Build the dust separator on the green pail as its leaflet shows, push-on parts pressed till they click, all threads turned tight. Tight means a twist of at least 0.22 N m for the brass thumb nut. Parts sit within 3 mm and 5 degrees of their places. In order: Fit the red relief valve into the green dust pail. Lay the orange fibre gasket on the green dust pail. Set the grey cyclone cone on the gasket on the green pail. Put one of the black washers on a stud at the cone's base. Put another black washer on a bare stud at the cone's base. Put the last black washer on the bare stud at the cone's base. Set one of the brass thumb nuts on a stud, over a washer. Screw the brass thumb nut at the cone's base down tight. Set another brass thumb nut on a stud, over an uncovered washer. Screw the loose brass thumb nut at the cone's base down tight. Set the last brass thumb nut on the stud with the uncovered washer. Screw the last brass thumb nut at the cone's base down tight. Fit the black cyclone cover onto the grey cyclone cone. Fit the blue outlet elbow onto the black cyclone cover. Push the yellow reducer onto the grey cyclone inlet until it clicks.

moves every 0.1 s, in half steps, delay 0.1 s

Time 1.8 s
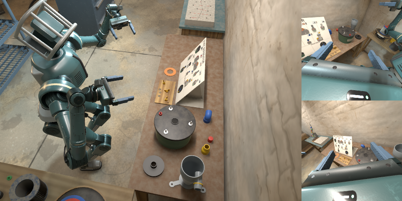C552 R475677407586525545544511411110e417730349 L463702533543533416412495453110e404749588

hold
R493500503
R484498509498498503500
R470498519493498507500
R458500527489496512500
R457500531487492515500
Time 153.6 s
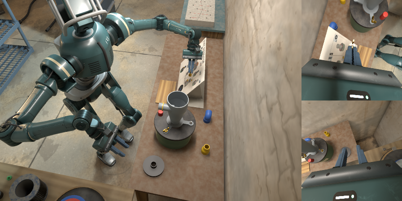C552 R474706345566572478468500405029e365685356 L559733483494587451401500512003e515702567

B510507467
B516510451
B520512439
B522512432
B522513431
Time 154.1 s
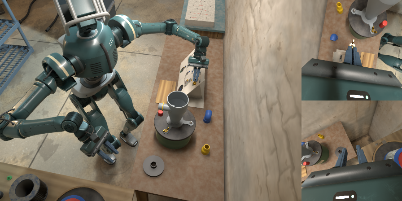C552 R462706338562572469455500411029e355685363 L564733462487587452403500525003e533702552

B521512434
B519511440
B515509451
B510507466
B505503483
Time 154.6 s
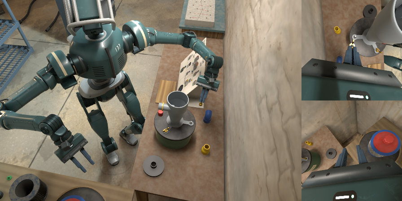C552 R439706328553572455435500424029e341685378 L567733426476587456412500547003e558702520

hold
hold
hold
hold
hold
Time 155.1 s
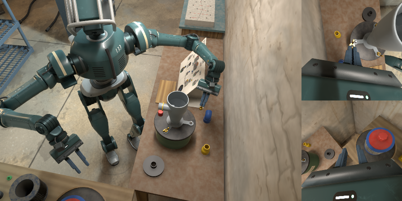C552 R435706328552572454433500426029e339685380 L567733421475587457413500550003e560702516

hold
L497510501500502500500
L494522501500506500500
L491542503500510500500
L489556505500514500500
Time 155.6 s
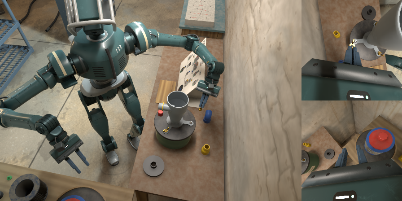C552 R435706328552572454433500426029e339685380 L566736421474587457415500552003e560702516

L488566504500516500500
L489564502500516500500
L492548502500512500500
L496530502500506500500
L499514502
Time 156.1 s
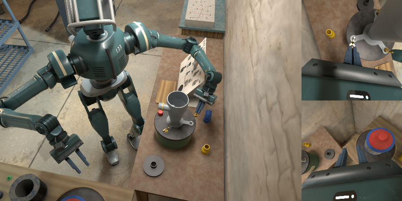C552 R436706328552572454433500426029e339685380 L563751422468587461422500563003e559707516

hold
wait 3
L500498500500502500500
L500496500
L500498500500500500500
hold
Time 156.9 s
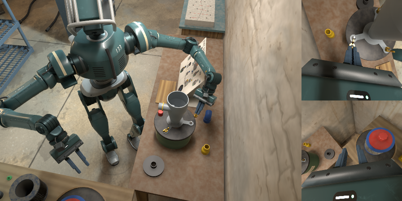C552 R435706328552572453433500426029e339685380 L563752423468587461423500564003e558707515

hold
L497500498
L493502495
L488504489
L482506483
L480508479
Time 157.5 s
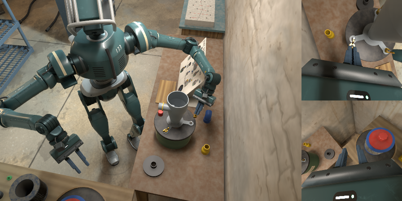C552 R435706328552572453433500426029e339685380 L562753422468587461423500563003e558708515

L479508481
L484508484
L488508489
L495510494
L497510498
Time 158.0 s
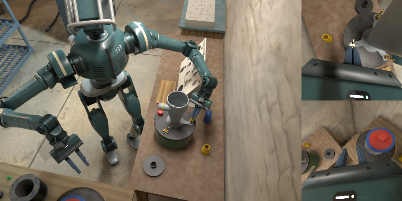C552 R435706328552572453433500426029e339685380 L557755417468587461423500563003e558710511

L498512499
L500514500
L500514500
L500514500
L500510500
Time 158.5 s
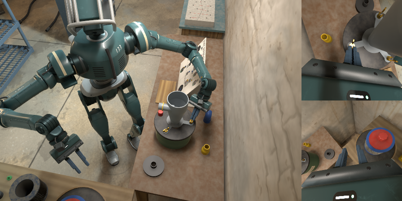C552 R435706328552572454433500426029e339685380 L557758417468587461423500563003e558712511

L500506500
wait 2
L500502500
L499500502500500500540
L499500502500500500540
L500500500500500500536
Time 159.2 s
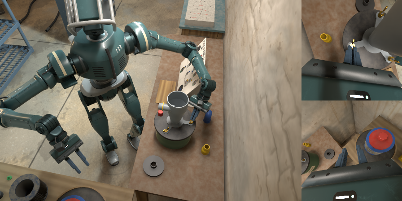C552 R435706328552572454433500426029e339685380 L557759417468587461423500563008e557712511

hold
hold
hold
hold
L499498494499508502500
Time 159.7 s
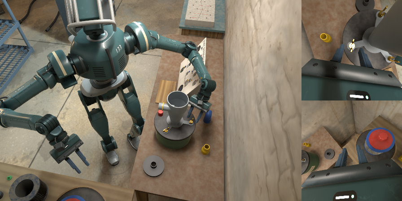C552 R435706328552572453433500426029e339685380 L557759417468587461423500563044e557712511

L495496489496516502500
L492496483495522504500
L492494480494526505500
L492496483495524507500
L495496489498518503500
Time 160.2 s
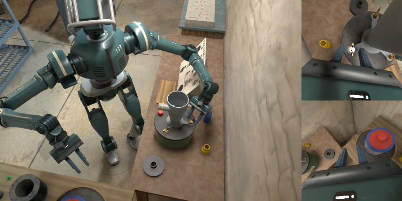C552 R435706328552572453433500426029e339685380 L555758413460584464433500574044e557714506

L504498501499510502500
L517498511
L529500515
L536502508
L536500493
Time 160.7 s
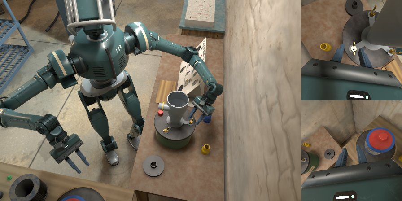C552 R435706328552572453433500426029e339685380 L558758414455583466440500580044e557714503

L528500480
L517500468
L502500462
L483502462
L469504464
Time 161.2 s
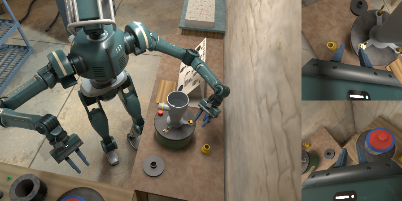C552 R436706328552572453433500426029e339685380 L564757409455583467440500580044e557713495

L455508477
L451510491
L456512508
L465512520
L479512531
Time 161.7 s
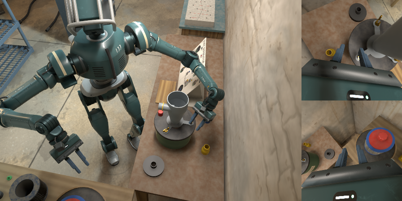C552 R435706328552572453433500426029e339685380 L556757404455583466440500580044e557715494

L495510540
L512508542
L527506538
L536506525
L541504514
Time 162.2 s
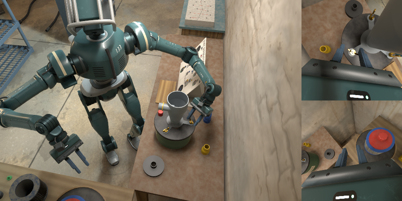C552 R435706328552572454433500426029e339685380 L555758413455582466440500580044e557714503

L538502494
L529500479
L517500468
L504500462
L485500461
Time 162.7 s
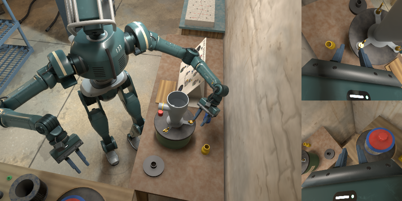C552 R435706328552572453433500426029e339685380 L564758411455583467440500580044e557714497

L469504467
L459506479
L455508491
L455510506
L463510518
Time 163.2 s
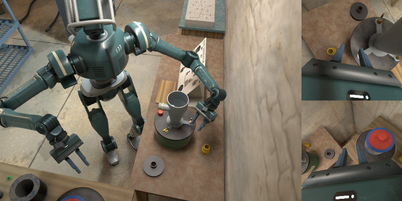C552 R435706328552572453433500426029e339685380 L558757404455583466440500580044e557714493

L480506530
L494502537
L509502540
L525502534
L537504523
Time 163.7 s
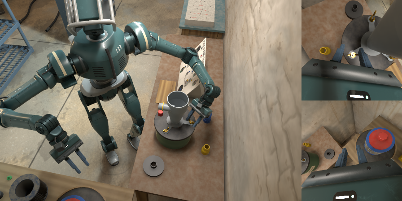C552 R435706328552572454433500426029e339685380 L554758411455583466440500580044e557715502

L543502512
L538500494
L529498479
L517500468
L503500461
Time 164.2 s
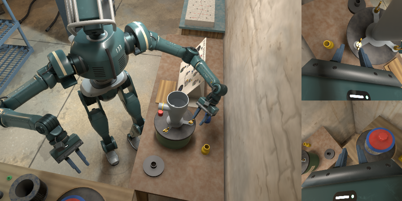C552 R435706328552572453433500426029e339685380 L563759413455583466440500580044e557714500

L485502461
L469504464
L456508475
L452510489
L455512506
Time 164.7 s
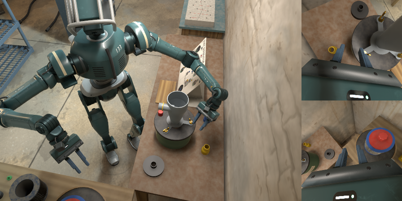C552 R435706328552572453433500426029e339685380 L560757404455583466440500580044e557714492

L462512517
L475512529
L493512539
L512508542
L527506538
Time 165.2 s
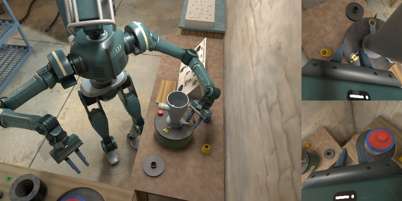C552 R435706328552572454433500426029e339685380 L553758409455583466440500580044e557715500

L536506525
L540504513
L538502497
L530500481
L517500468
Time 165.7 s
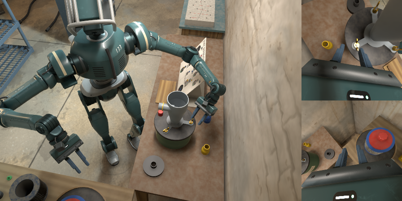C552 R436706328552572453433500426029e339685380 L562759414455583466440500580044e558714501

L503500463
L487502462
L470504465
L458506476
L454508490
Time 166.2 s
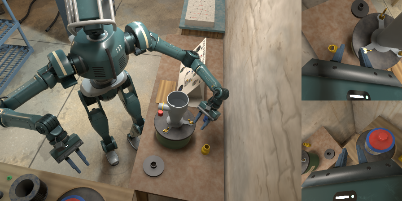C552 R436706328552572453433500426029e339685380 L562758405455583466440500580044e557714492

L456510504
L462512517
L477508530
L493502539
L510502538
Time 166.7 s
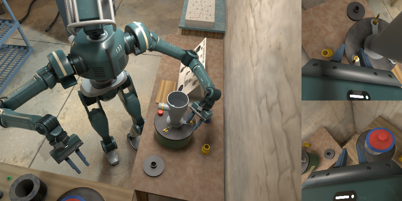C552 R435706328552572454433500426029e339685380 L553759407455583466440500580044e557715498

L524502533
L529502522
L527502511
L516500501
hold
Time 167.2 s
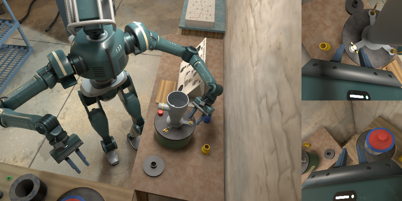C552 R435706328552572453433500426029e339685380 L558759414455583466440500580044e557714503

hold
L497500498500494500500
L493502500500486500500
L488504499498476499500
L484504501498470499496
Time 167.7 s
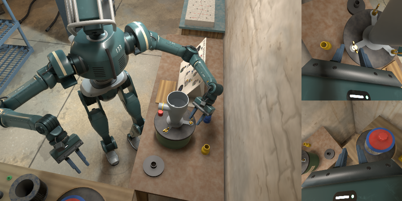C552 R435706328552572454433500426029e339685380 L558759414457583464436500577044e557714505

L484506501500472500500
L487510501500478500496
L491512499499486502500
L497512501499494502496
hold
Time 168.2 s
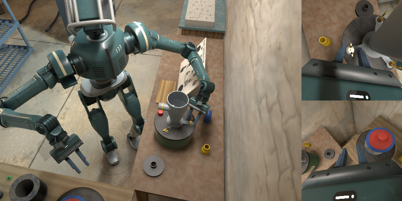C552 R435706328552572454433500426029e339685380 L555761414466583455421500561036e557713512

hold
hold
L500500500500500500496
hold
L500500500500500500496
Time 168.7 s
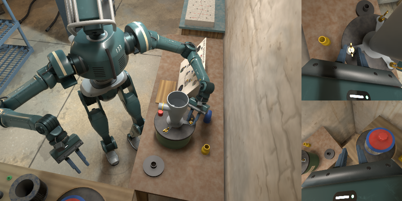C552 R435706328552572454433500426029e339685380 L555762414466583455420500560028e557714512

hold
L500500500500502500496
hold
L500500500500500500496
hold
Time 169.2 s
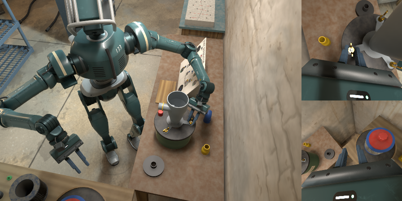C552 R435706328552572453433500426029e339685380 L555762414466583455421500561020e557714512

L499500502502500501496
hold
L497500501500500500500
hold
hold
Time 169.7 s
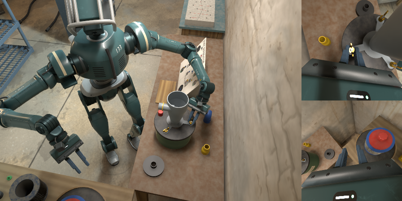C552 R436706328552572454433500426029e339685380 L555762414466583455421500561016e557714512

L497500501500500500506
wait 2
L497500501500506500500
L497500501500514500500
L497500501500522500500
L497500501502528501500
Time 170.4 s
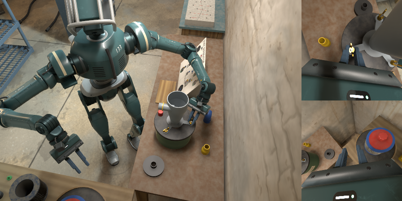C552 R436706328552572454433500426029e339685380 L555762414463583457425500566016e557714511

L497500501502530501500
L497500501500528500500
L499500502500528500500
L499500502500530500500
L499500502501530498500
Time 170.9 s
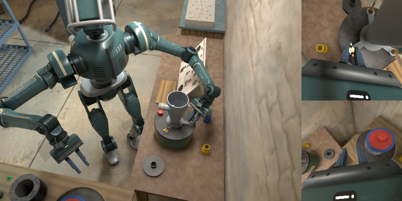C552 R435706328552572453433500426029e339685380 L555762414453583469444500583016e557715504

L499500502501530498500
L499500502500530500500
L499500502502530501500
L499500502502530501500
L499500502500530500500
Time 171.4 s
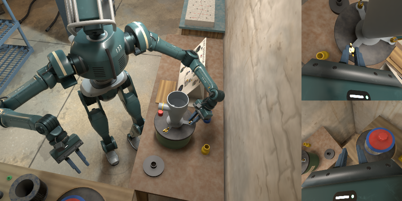C552 R435706328552572453433500426029e339685380 L554762415447583482469500595016e557715495

L499500502501530498500
L501500503503530499500
L501500503502526501500
L499500502502520501500
L499500502502512501506
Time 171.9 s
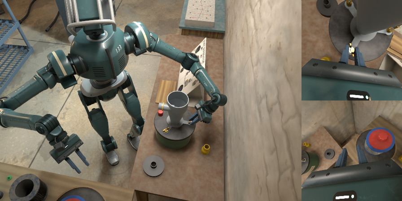C552 R435706328552572453433500426029e339685380 L554762415444583494491501600017e556714488

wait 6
L499502502
hold
hold
L497502501502504501512
hold
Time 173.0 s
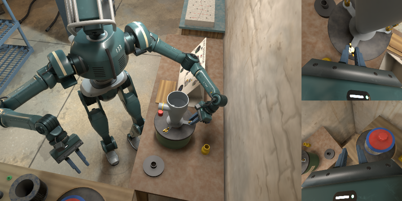C552 R435706328552572453433500426029e339685380 L554762415444583496494501600017e556714486

hold
hold
hold
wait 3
L503500499
hold
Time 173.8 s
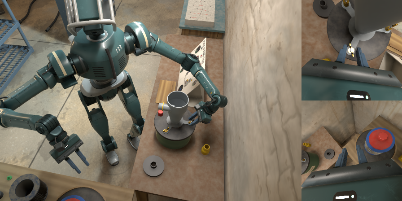C552 R435706328552572453433500426029e339685380 L554762415444583498496500600029e556714485

hold
hold
R508506506500498500500 L500492500
R521514512502494501500 L502484501
R536528522501490503500 L504472501
R547540530501486503504 L504462501
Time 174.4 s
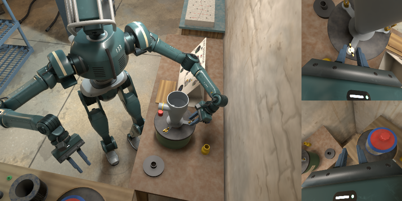C552 R437708329552572455434500425029e340686379 L554761415444583498496500600029e556713485

R557552537502482504500 L504454501
R562558540501480506508 L502452501
R561564542501480506500 L500462500
R559566541502480504506 L500476500
R558568539502480504500 L500488500
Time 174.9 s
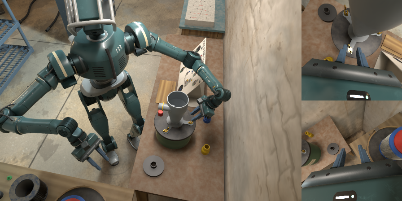C552 R453722339556575464447498415039e349692373 L555750415444583497496500600029e558709486

R556568538501480506507
R555568537501480506500e546526483
R555568537502480504506
R555568537502480504500
R555572537504480505505
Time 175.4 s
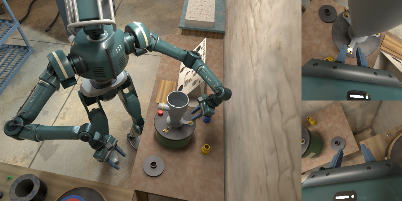C552 R468740349558578476464498407058e361700368 L555748415444583498496500600029e558709486

R553572536503480507500
R551572535501480506500
R552570533502480504500
R552572533502482504500
R552572533502482504500
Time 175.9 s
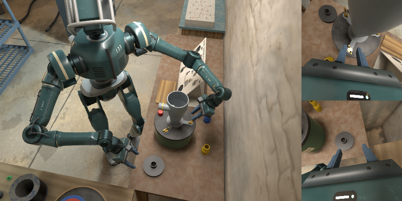C552 R483760358557581489483499401063e376710367 L555748415444583498496500600029e558709486

R551572532501480506500
R549566528502482504500e558522508
R542558524501486503500
R530542516499490502500
R518526512
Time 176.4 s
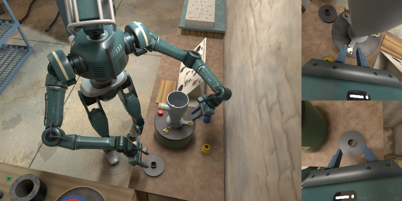C552 R496778366555584500499500400063e392718369 L555748415444583498496500600029e558709486

R508512506502498501500
R502504501
R500500500500500500500
hold
hold
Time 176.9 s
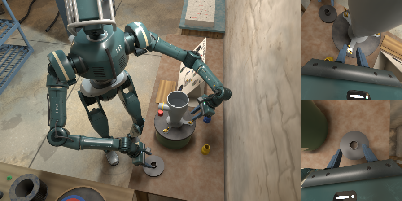C552 R499782368554584501502500400063e396719370 L555748415444583498496500600029e558709486

R503506495
R506514492
R514528493
R521538495
R521540497
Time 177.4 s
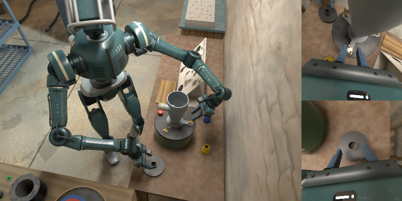C552 R500785366554584501502500400063e398721371 L555748415444583498496500600029e558709486

R514536500
R507526500
R503514499
R501506498
R500502500
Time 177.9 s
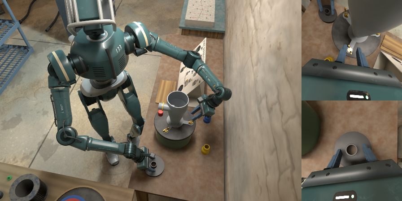C552 R504793366554584501502500400063e403724374 L555748415444583498496500600029e558709486

hold
R500500500500500500460
R500500500500500500460
R500500500500500500460
hold
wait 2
